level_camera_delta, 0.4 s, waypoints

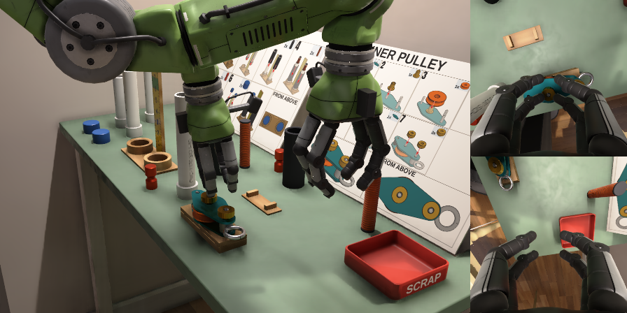R 141 295 624, 0 100 0, 92 0 38, 36, tips 19 -26 147, 18 26 147, -18 26 146, -18 -26 147. L -26 372 766, 14 99 4, 24 0 -97, 15, tips 18 16 147, 18 -15 147, -18 -14 147, -18 16 147. Base. Camera 455, 0 39 92, 100 0 0

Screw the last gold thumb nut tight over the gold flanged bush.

R500500500500500500500t500500500i500500500m500500500r500500500 L490499511500389500501i500500500m500499500r500500500 B500500501
